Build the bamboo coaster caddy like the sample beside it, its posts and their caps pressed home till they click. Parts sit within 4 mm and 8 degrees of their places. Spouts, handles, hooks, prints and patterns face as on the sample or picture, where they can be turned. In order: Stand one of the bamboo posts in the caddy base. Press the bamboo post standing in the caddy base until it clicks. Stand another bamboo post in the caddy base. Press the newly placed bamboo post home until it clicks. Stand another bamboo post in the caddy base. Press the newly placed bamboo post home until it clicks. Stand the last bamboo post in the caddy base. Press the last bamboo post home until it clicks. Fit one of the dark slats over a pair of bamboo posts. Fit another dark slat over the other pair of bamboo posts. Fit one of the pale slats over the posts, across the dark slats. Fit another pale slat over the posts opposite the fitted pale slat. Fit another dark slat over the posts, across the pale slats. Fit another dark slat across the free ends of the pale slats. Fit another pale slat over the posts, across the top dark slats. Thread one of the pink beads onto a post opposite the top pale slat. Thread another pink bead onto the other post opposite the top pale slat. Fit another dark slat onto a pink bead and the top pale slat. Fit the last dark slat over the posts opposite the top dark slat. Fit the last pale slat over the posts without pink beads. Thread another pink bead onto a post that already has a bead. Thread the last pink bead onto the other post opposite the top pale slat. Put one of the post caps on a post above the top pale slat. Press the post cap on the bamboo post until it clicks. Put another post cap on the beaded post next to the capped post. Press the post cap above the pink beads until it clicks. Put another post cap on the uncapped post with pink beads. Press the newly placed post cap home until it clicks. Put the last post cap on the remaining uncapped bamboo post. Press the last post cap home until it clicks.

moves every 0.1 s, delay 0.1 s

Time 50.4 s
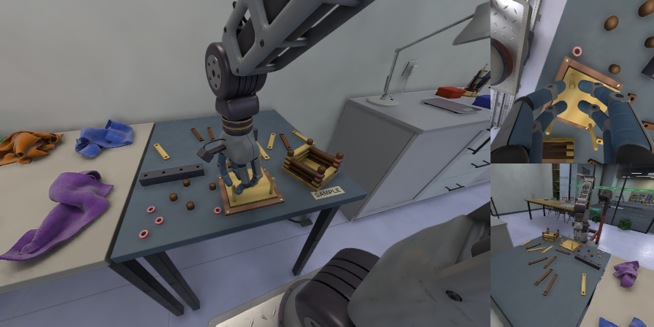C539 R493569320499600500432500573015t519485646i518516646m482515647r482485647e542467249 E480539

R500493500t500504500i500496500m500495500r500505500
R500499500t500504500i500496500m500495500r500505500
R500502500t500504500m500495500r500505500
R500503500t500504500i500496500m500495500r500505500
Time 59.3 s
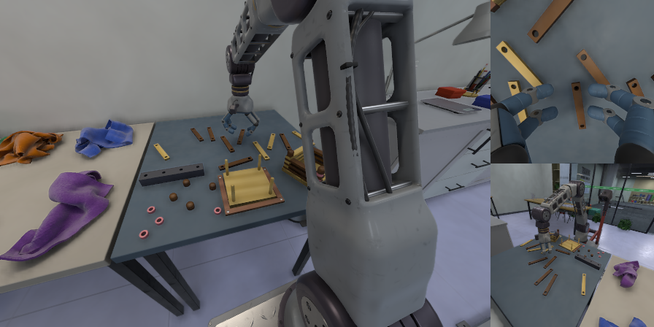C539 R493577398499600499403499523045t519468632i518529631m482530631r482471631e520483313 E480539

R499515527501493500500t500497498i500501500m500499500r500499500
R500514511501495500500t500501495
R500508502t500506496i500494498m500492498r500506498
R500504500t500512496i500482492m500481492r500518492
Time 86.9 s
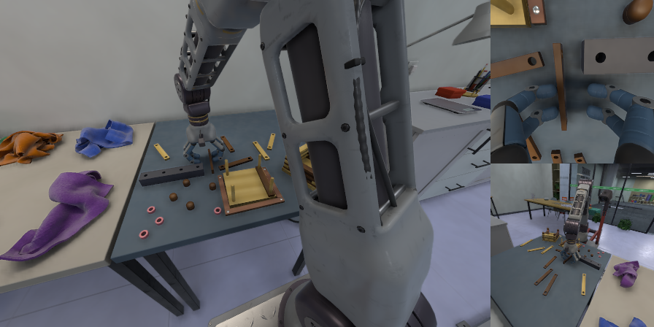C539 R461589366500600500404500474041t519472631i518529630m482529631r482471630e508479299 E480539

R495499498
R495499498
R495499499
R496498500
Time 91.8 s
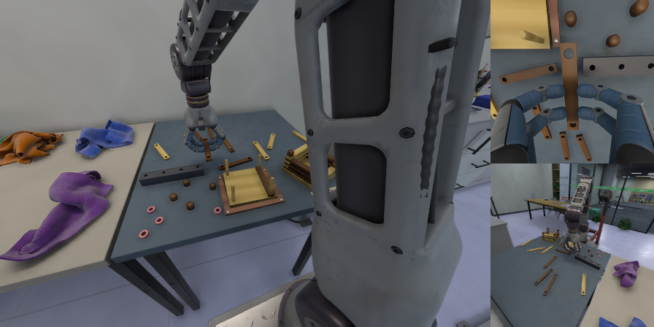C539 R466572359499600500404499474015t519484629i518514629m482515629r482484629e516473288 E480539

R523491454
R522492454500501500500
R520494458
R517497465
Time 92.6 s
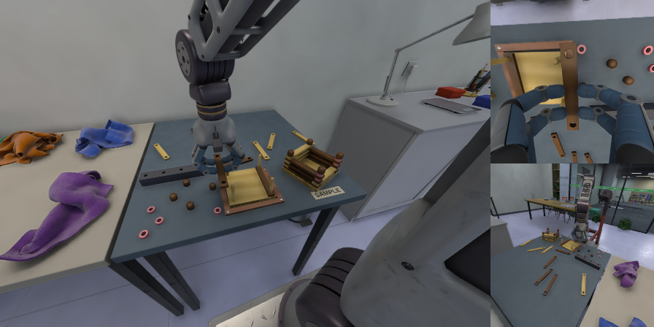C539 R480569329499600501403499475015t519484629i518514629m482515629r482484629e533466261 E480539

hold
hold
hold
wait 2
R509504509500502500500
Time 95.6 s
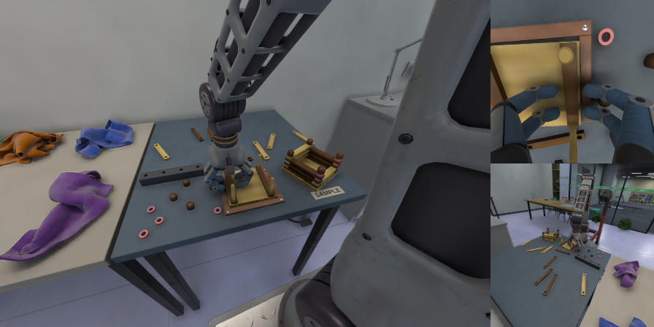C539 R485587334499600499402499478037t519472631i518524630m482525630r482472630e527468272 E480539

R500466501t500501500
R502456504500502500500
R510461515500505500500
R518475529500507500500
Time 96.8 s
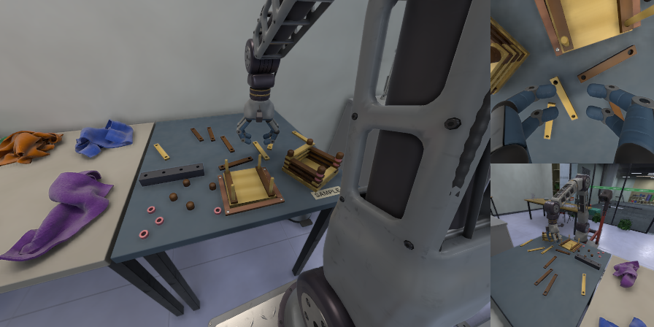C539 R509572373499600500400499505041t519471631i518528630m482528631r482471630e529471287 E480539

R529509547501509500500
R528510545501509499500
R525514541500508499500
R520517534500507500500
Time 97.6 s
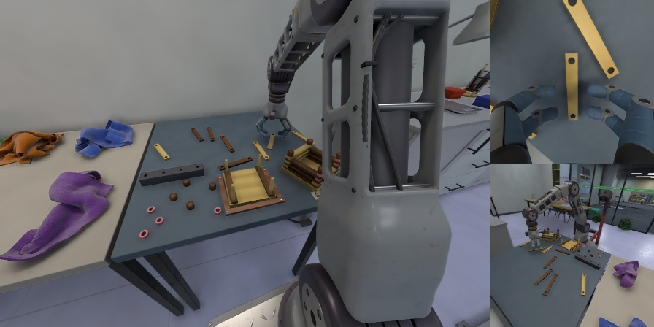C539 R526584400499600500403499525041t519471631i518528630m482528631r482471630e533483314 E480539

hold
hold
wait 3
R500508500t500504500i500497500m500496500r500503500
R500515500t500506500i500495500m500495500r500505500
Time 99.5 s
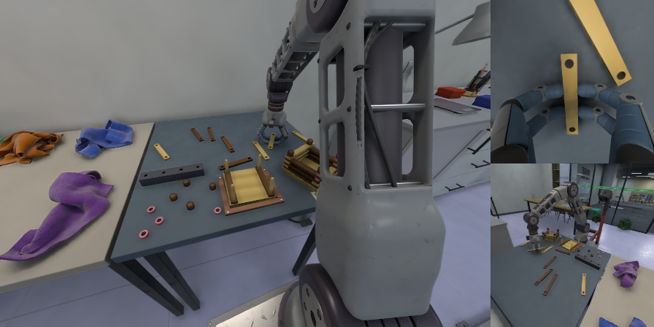C539 R526591400499600500403499525017t519481631i518514631m482515631r482482631e532484317 E480539

R500485499500501500500t500507496i500490494m500490494r500511494
R498471496500505500500t500506497i500491495
R496462490500509500500m500491495r500510495
R492464477500513500500
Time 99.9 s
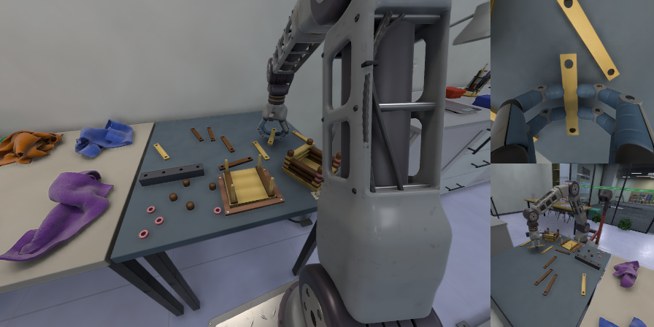C539 R525580398499600500405499532014t519483630i518513630m482514630r482484630e532481311 E480539

R488476463500517500500
R485485455500518500500
R484491453500518500500
R484494452499519500500
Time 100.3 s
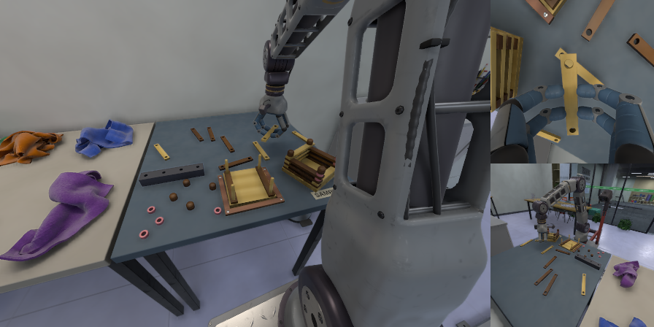C539 R519572380499600501417499556014t519483630i518513630m482514630r482484630e531473293 E480539

R483494452499519500500
R483493452499518500500
R484493452499518500500
R484494452500518500500
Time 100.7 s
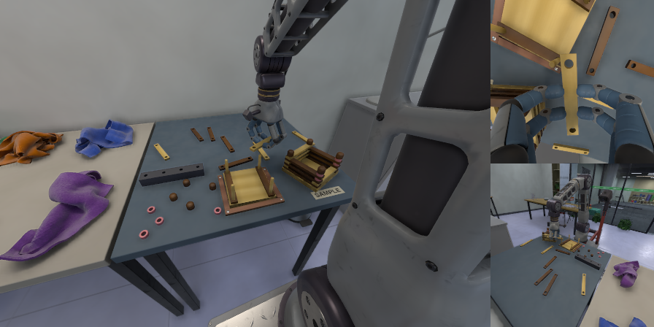C539 R512570361500600500433500574014t519483630i518513630m482514630r482484630e532469280 E480539

R484494453500518500500
R484493453499519501500
R484494453499519501500
R485495456499517500500
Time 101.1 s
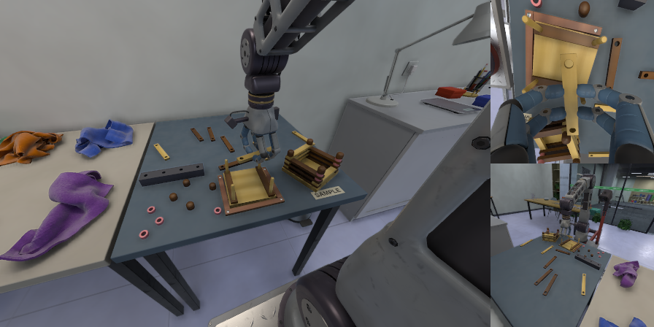C539 R505567338500600501459499591014t519483630i518513630m482514630r482484630e536466257 E480539

R487498463499514500500
R492505478499510500500
R497510491500507500500
R499508498
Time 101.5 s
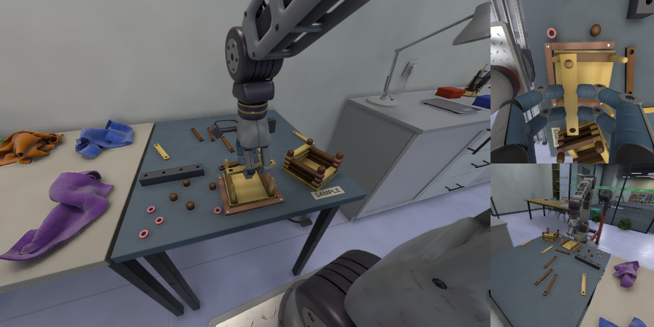C539 R501568327500600500474500597014t519483630i518513630m482514630r482484630e540467250 E480539

R500502499499501501500
hold
hold
hold
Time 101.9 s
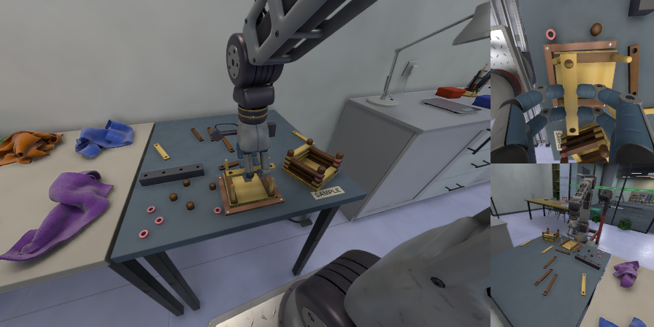C539 R501569327500600500476500597014t519483630i518513630m482514630r482484630e540467251 E480539

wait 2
R502504490501501500500
R505509481
R504509485500501500500
R501508495
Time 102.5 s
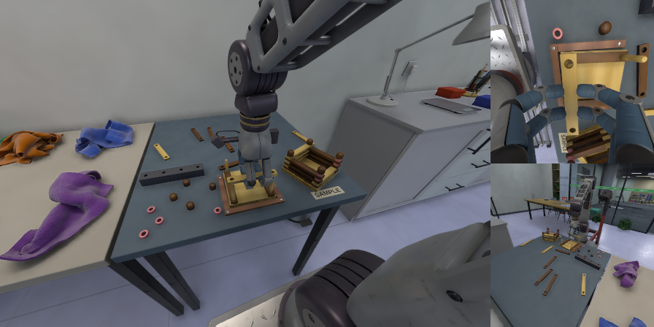C539 R502572322500600500477499597014t519483630i518513630m482514630r482484630e542467247 E480539

R500508499
R500509500
R500506500
hold
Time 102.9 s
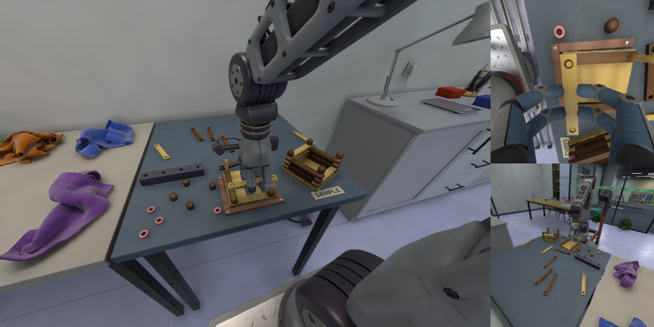C539 R502575322500600500477500597014t519483630i518513630m482514630r482484630e541467248 E480539

hold
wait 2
R500511500t500504498i500494497m500493497r500507497
R500523500t500501499i500498499m500497499r500503499
R500525500t500499500i500501500m500501500r500500501
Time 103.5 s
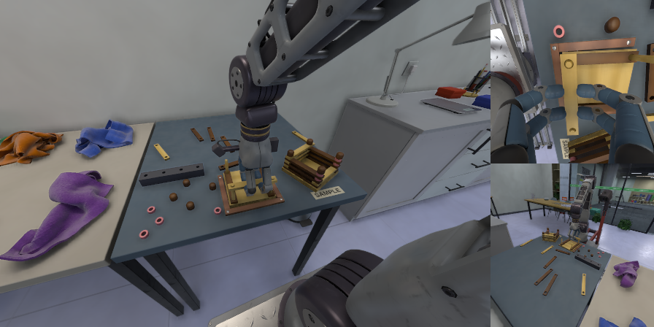C539 R502577322500600500477500597014t519483630i518513630m482514630r482484630e541467249 E480539

R500519500r500499500
R500512500t500499500i500501500
R500506500t500499500m500501500r500499499
R500502500t500497500i500503500m500503500r500497500
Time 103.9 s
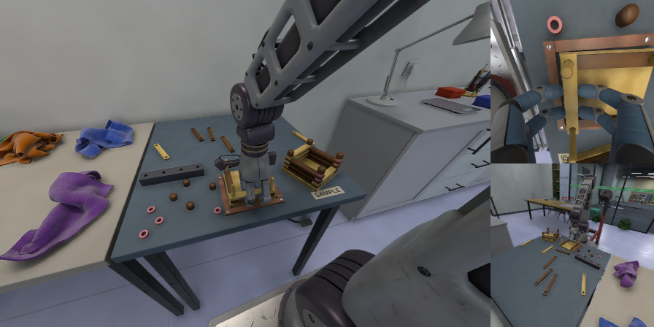C539 R502585322500600500478500597018t519481630i518515630m482515630r482482630e538466255 E480539

Rt500496500i500505500m500505500r500495500
Ri500504500r500496500
Rt500499500i500505500m500504500r500498500
Ri500503500m500502500r500501500
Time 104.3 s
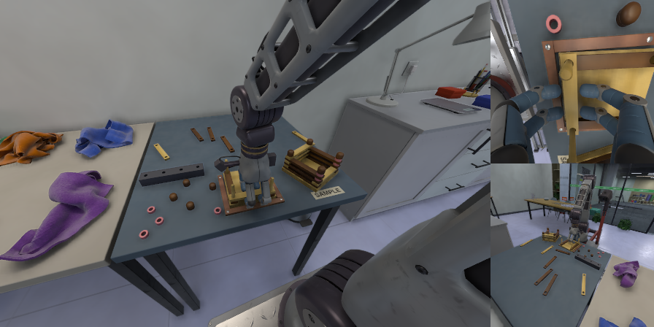C539 R502586322500600500478500597025t519478630i518519630m482519630r482478630e538466255 E480539

R500499500t500498500i500505500m500505500r500497500
R500496500t500494501i500508500m500507500r500494500
R500489500
R500480500
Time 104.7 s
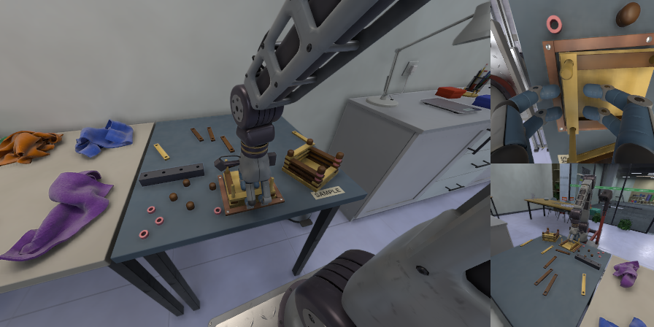C539 R502585322500600500478500597032t519475630i518524630m482524630r482476630e538466255 E480539

R500466500500501500500m500502500
R497456502500503500500
R485462510500508500500
R472476519500512499500
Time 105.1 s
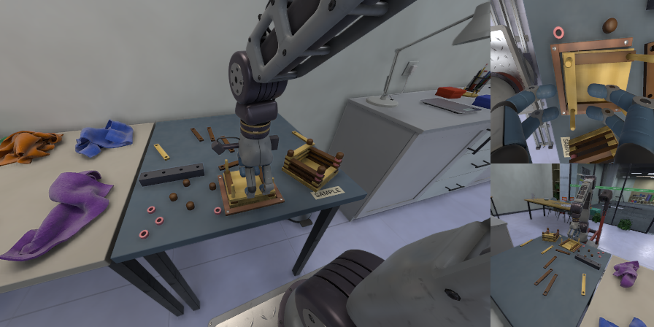C539 R501569322499600500481499598041t519471631i518529630m482528630r482472630e542467248 E480539

R462493525499514499500
R457505528500515500500
R455511530500515501500
R455512530500515501500
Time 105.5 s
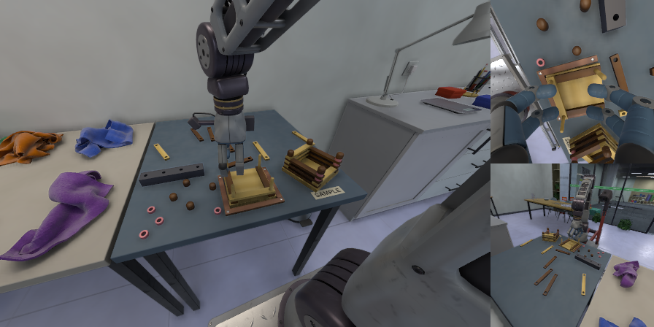C539 R484567333501600500502500600041t519472631i518529630m482528630r482472630e531467265 E480539

R455512530500516500500
R455511530501516500500
R456511530501515501500
R456511530501515501500
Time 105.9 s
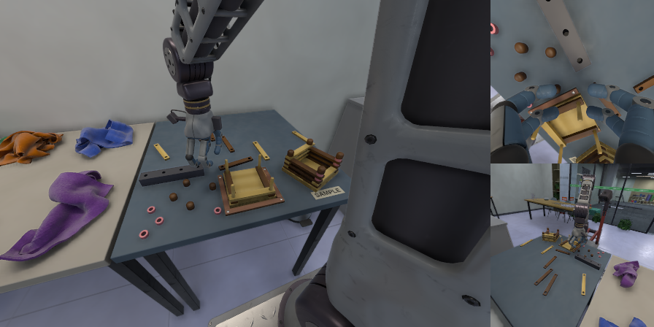C539 R467571345501600499523500597041t519472631i518529630m482528630r482472630e520469278 E480539

R455512529500515501500
R455512529500515501500
R456511530501515500500
R456511530501515500500
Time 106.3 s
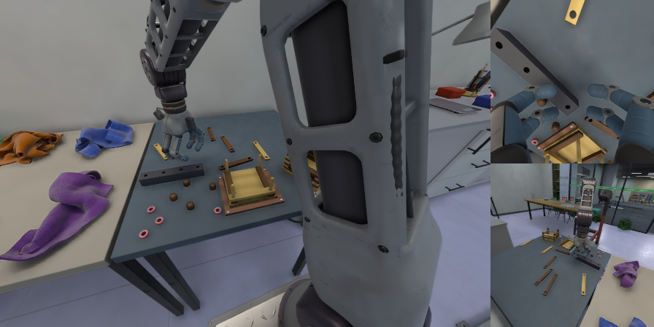C539 R448576358500600499545501590041t519472631i518529630m482528630r482472630e505477293 E480539

R456511529500515501500
R456511529500515501500
R456511528501515500500
R460510526501514500500
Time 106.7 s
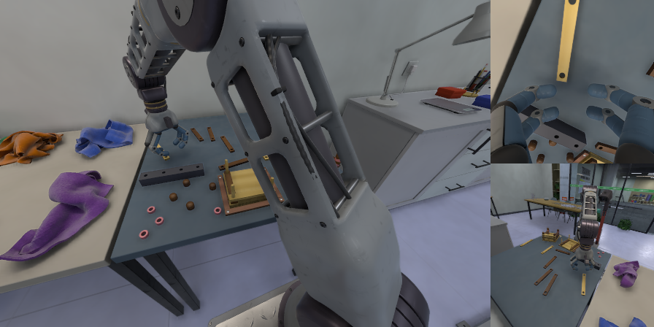C539 R428581370500600499564501577041t519472631i518529630m482528630r482472630e490490306 E480539

R470507520500510501500
R481505513500506501500
R491502506
R497501502501501500500
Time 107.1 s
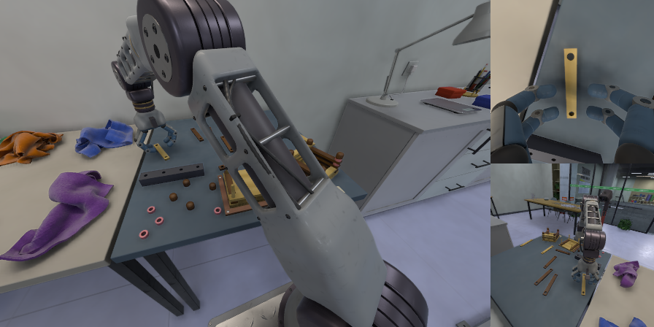C539 R415584379500600499575500566041t519472631i518529630m482528630r482472630e480502315 E480539

hold
hold
hold
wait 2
R501508500t500505500i500497500m500497500r500503500
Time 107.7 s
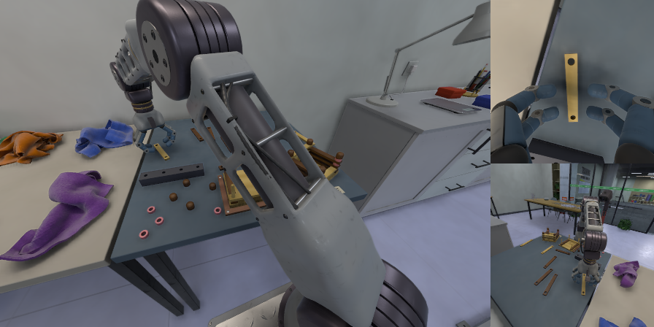C539 R414584380500600500576500565041t519472631i518529630m482528630r482472630e480503315 E480539

R501515500t500506500i500495500m500495500r500505500
R500517500
R500513500i500495500m500495500r500505500
R500508500t500501500i500496500m500495500r500504500
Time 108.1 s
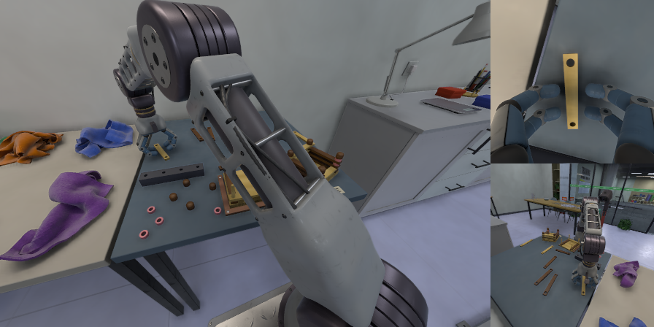C539 R414590380500600500576500565031t519477631i518524630m482524630r482476630e479504316 E480539

R500503500t500501500i500496501r500504501
Rt500502500i500496500m500495500r500504500
R500501500t500503500i500495500m500495500r500504500
Rt500503500i500495500m500495500r500505500
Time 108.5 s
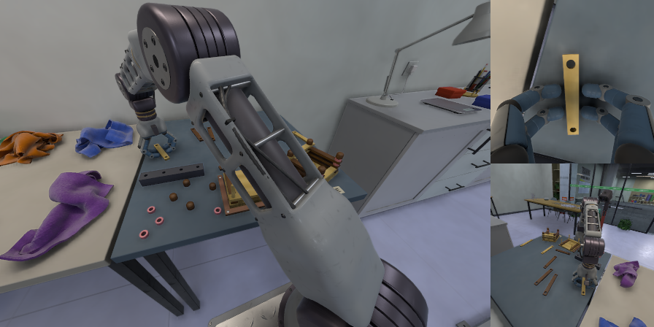C539 R414591380500600500576500565025t519479630i518520630m482519630r482481630e479504316 E480539

Rt500503500i500495500m500495500
Rt500503500i500495500m500495500r500504500
Rt500504500i500495500m500501500r500499500
Rt500499500i500499500m500499500r500501500
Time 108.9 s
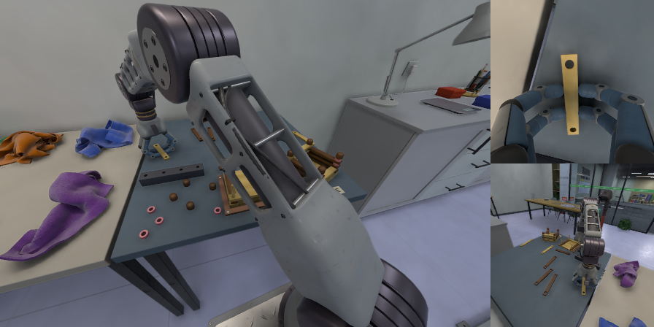C539 R414591380500600500576500565016t519482630i518515631m482515631r482483631e479504316 E480539

Rt500501499i500496498m500495498r500505498
R500500500t500504498i500493496m500490496r500510496
R501494499500498500500t500507497i500490495m500489495r500511495
R504486498500495501500t500506497i500491495m500490495
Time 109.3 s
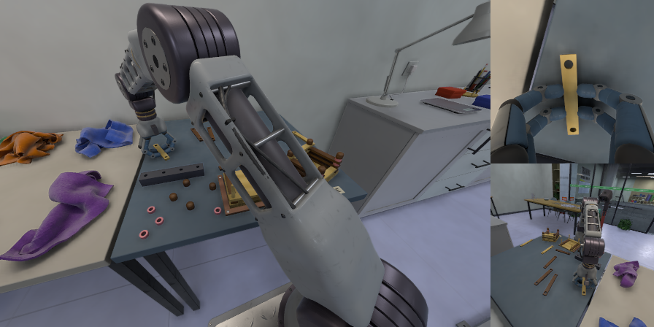C539 R414591380500600500576500565015t519483630i518514630m482514630r482484630e479504316 E480539

R516479495500491501500
R530477490500486500500
R541479486500483500500
R546485485499483499500
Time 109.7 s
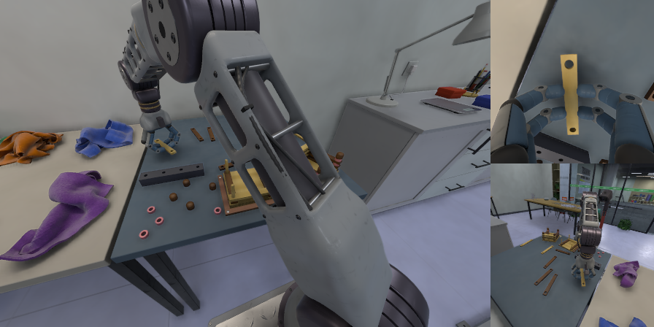C539 R423582377499600500564500577014t519483630i518513630m482514630r482484630e485497312 E480539

R548488484499483499500
R549489484500482500500
R549488483500482500500
R549488483500482499500
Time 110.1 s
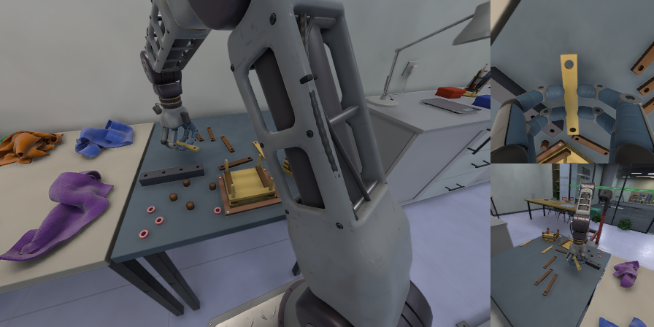C539 R444577370499600500541500591014t519483630i518513630m482514630r482484630e499483302 E480539

R548488484500482499500
R548488484499482500500
R549489484499482500500
R549489484500482499500
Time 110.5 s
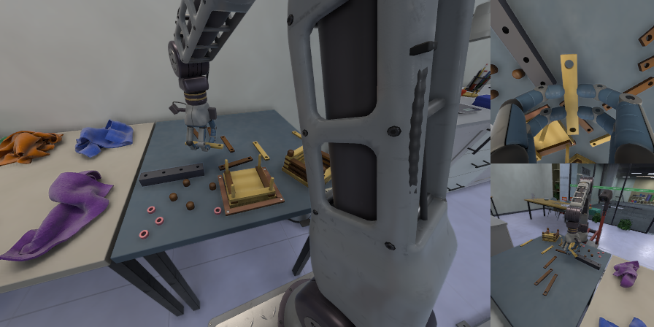C539 R466572362499600500515500599014t519483630i518513630m482514630r482484630e513474292 E480539

R548489484500482499500
R547489484500483499500
R543491485500485499500
R535495488499487499500
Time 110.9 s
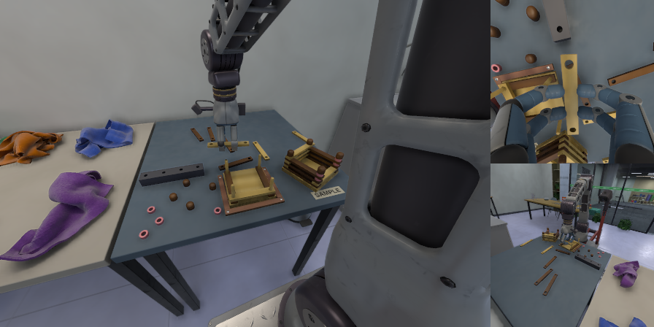C539 R486567356499600500489499599014t519483630i518513630m482514630r482484630e525469279 E480539

R521503493499490500500
R509509497500494500500
R502507500500497499500
hold
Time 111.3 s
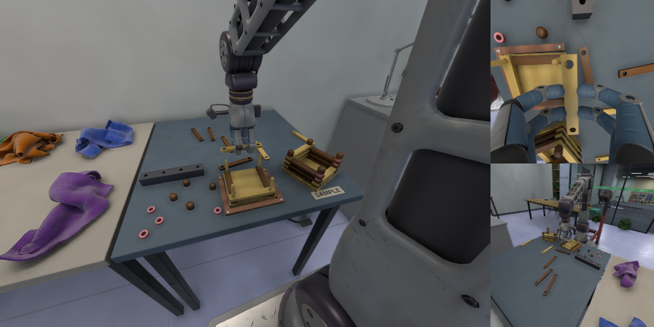C539 R494569353499600500476500597014t519483630i518513630m482514630r482484630e529468274 E480539

R499500500
hold
hold
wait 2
R503504489500501500500
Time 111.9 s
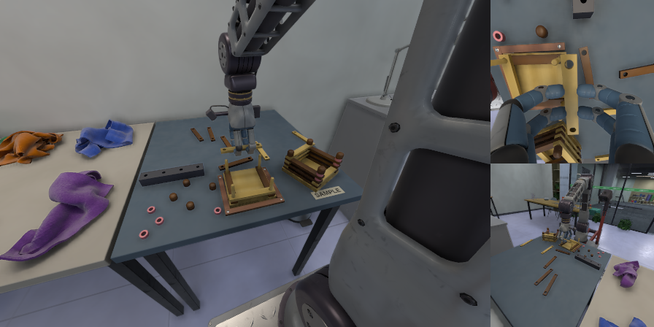C539 R494569353500600500476500597014t519483630i518513630m482514630r482484630e529468274 E480539

R505508480500502500500
R504508485
R502508495
R500509499
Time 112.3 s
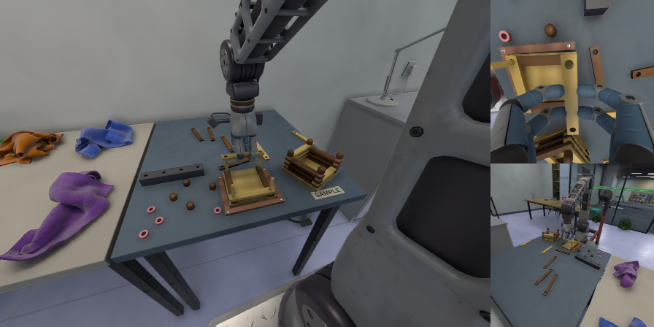C539 R496572347500600500477500597014t519483630i518513630m482514630r482484630e531467270 E480539

R500509500
R500506500
hold
hold
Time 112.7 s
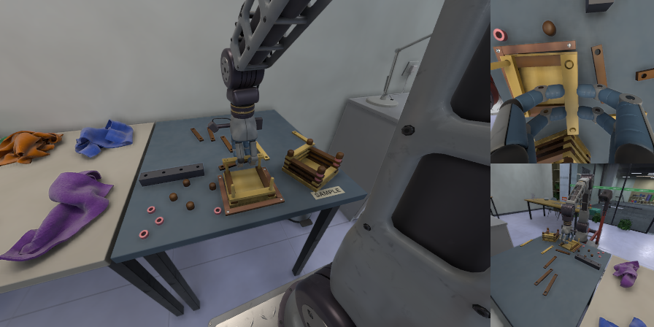C539 R496575347500600500477500597014t519483630i518513630m482514630r482484630e530467272 E480539

hold
R500511500t500502499i500496498m500495497r500506497
R500523500t500499500i500499500m500499500r500501500
R500525501i500501500m500501500r500499500
R500519501
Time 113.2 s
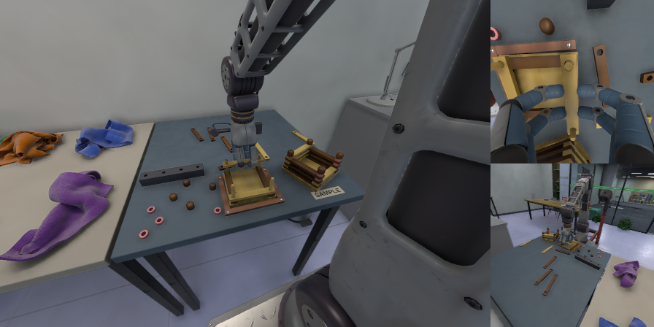C539 R496580347500600500477500597015t519482630i518514630m482515630r482484630e529468274 E480539

R500512500t500499500i500501500m500501500r500499500
R500506499i500501500
R500502500t500495500i500505499m500505499r500495499
R500501500i500507500m500507500r500495500
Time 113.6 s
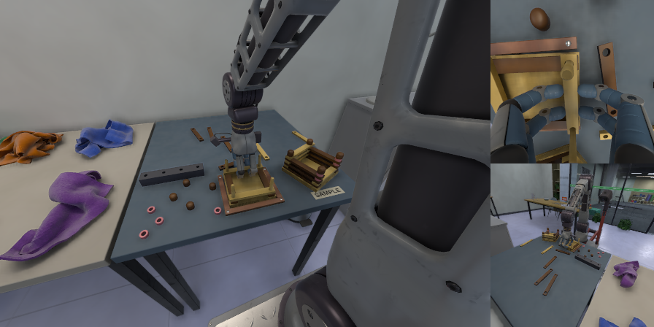C539 R496586347500600500477500597018t519481630i518515630m482516631r482482631e527468277 E480539

Rt500497500i500506500m500505500r500496500
R500500500r500499500
Rm500501500
R500498500t500497500i500504500m500504500r500496500
